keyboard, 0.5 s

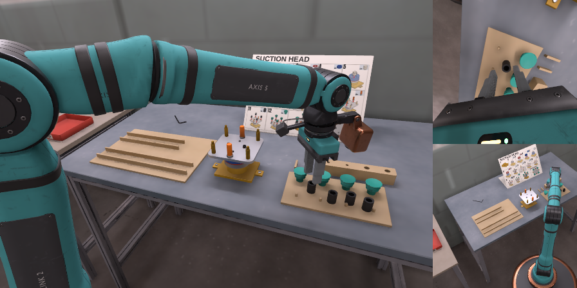R 215 425 537, 0 100 0, -16 0 99, 36. Camera 1315, -4 51 86, 100 8 0

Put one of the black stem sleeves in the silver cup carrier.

> d1 w2 q5
